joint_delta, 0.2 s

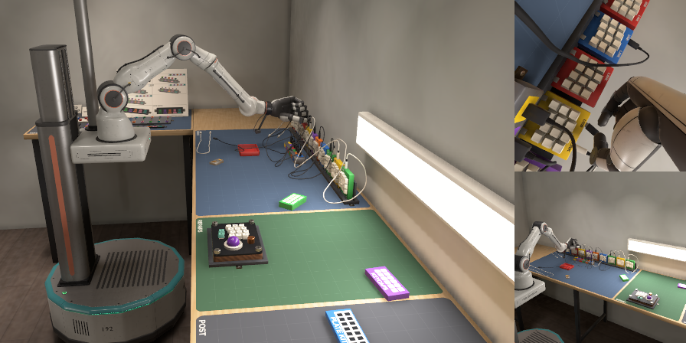R joints -14 51 86 34 -49 -85, 931 102 136, 79 -60 -16, 61 79 1, 4, tips 21 48 156, 26 82 156, 9 64 89, -14 61 79, -32 59 72. Torso joints 498. Base. Camera 420 -1954 659, 12 93 -35, 99 -12 1

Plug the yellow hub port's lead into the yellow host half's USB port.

R502491498498513493501t500500500i500500500m500500500r500500501l500500501 B500500500
